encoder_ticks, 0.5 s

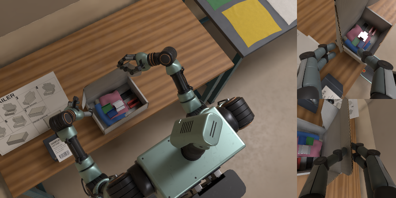R joints 14 -1 110 42 -83 -7, 577 -75 1125, 52 68 -53, 72 -1 70, 0, tips 0 -6 144, 12 11 148, -12 5 146. L joints 12 11 103 42 -91 46, 542 168 1020, 32 -52 -79, -82 -57 5, 50, tips 0 34 146, 12 -33 147, -12 -33 146. Torso joints 851. Base. Camera -25 294 2476, 27 -26 -93, -57 -82 6
2206,2038,3304,2528,1108,1974,0,0,-6,144,12,11,148,-12,5,146,2187,2172,3220,2529,1012,2568,50,0,34,146,12,-33,147,-12,-33,146,851,0,0,2048

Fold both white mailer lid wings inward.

2147,2038,3314,2544,1197,1877,0,0,17,131,12,-21,130,-12,-13,136,2192,2170,3213,2527,1012,2566,50,0,34,146,12,-33,147,-12,-33,146,851,0,0,2048
